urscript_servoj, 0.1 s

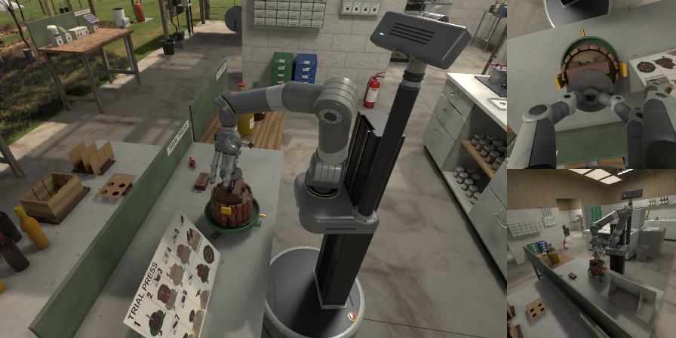R joints -79 29 -104 123 8 80 -128, 436 -55 1079, 0 0 -100, 42 91 1, 26, tips 0 -27 175, 30 103 174, 0 22 177, -30 94 176. Torso joints 743. Base. Camera 370 878 1790, -2 -79 -61, -100 2 1
servoj([-1.3805, 0.5094, -1.8221, 2.1486, 0.1425, 1.4024, -2.2357])
rq_move(212)
set_thumb([0.000, -0.027, 0.175])
set_index([0.030, 0.103, 0.174])
set_middle([0.000, 0.022, 0.177])
set_ring([-0.030, 0.094, 0.176])
set_torso([0.743])
set_base([0.000, 0.000, 0.0000])

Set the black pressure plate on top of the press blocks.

servoj([-1.3389, 0.5005, -1.7764, 2.1465, 0.1448, 1.3906, -2.2313])
rq_move(238)
set_thumb([0.000, -0.013, 0.170])
set_index([0.030, 0.108, 0.171])
set_middle([0.000, 0.000, 0.168])
set_ring([-0.030, 0.095, 0.176])
